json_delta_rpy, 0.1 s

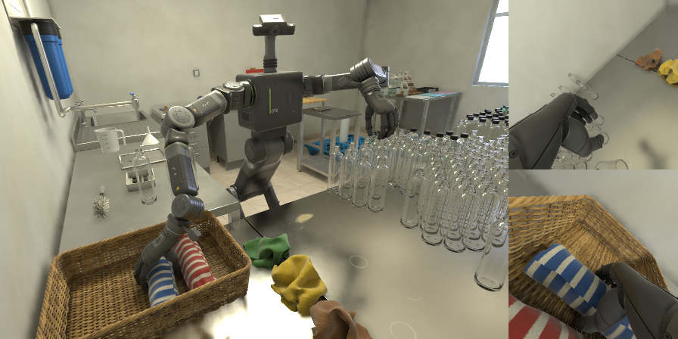R 376 -713 30, 0 -4 -100, -7 -100 4, 74, tips 15 2 124, 21 92 126, 4 92 125, -13 92 122, -27 92 108. L 536 17 353, 0 0 -100, -98 22 0, 31, tips 15 -24 124, 21 -70 125, 4 -70 125, -13 -70 122, -28 -72 110. Base. Camera 1037 -816 604, -77 52 -38, 57 82 -4

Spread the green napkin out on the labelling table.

{"right": {"position": {"x": -0.3, "y": 0.3, "z": 2.0}, "grip": 0.86, "thumb": {"thumb_x": 0.2, "thumb_y": -1.4, "thumb_z": 0.0}, "index": {"index_x": 0.0, "index_y": 1.6, "index_z": 0.0}, "middle": {"middle_x": 0.0, "middle_y": 1.5, "middle_z": 0.0}, "ring": {"ring_x": 0.0, "ring_y": 1.5, "ring_z": 0.0}, "little": {"little_x": 0.0, "little_y": 2.4, "little_z": -0.9}}}
